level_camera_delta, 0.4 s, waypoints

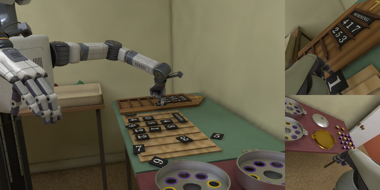R -233 165 543, 0 100 0, 90 0 -43, 96, tips 15 -12 123, 21 106 124, 4 106 125, -13 107 122, -28 104 102. L 80 426 1468, -1 100 0, 20 0 -98, 27, tips 15 -17 124, 15 -74 125, 6 -44 67, -10 -40 59, -22 -40 54. Base. Camera 488, -1 25 97, 100 5 0

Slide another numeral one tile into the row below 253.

R500500500500500500500 L499517582501500499485t500492499i501507499m500499497r500498498l500500499 B500500500
